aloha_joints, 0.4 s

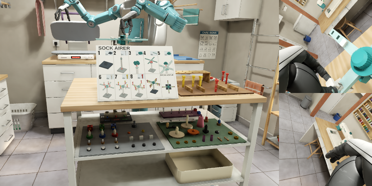R joints 21 68 26 97 70 -100 -3, 389 -551 1311, 0 0 -100, 100 0 0, 96, tips 15 -12 123, 21 106 124, 4 106 125. L joints 52 48 -41 122 48 -87 20, 469 219 1211, 14 18 -97, -87 49 -3, 7, tips 16 -31 124, 16 -61 126, 6 -45 63. Torso joints 499. Base. Camera 1560 1115 1208, -78 -56 -27, -59 81 2
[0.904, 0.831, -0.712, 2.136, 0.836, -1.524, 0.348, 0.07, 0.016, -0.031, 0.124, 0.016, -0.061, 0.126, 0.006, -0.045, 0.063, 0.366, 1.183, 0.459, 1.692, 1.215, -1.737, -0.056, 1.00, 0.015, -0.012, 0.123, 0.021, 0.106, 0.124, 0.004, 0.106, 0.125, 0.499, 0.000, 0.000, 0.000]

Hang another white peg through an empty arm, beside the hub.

[0.848, 0.839, -0.730, 2.134, 0.787, -1.470, 0.349, 0.00, 0.017, -0.042, 0.121, 0.017, -0.051, 0.122, 0.006, -0.045, 0.063, 0.366, 1.183, 0.459, 1.692, 1.215, -1.737, -0.056, 1.00, 0.015, -0.012, 0.123, 0.021, 0.106, 0.124, 0.004, 0.106, 0.125, 0.499, 0.000, 0.000, 0.000]
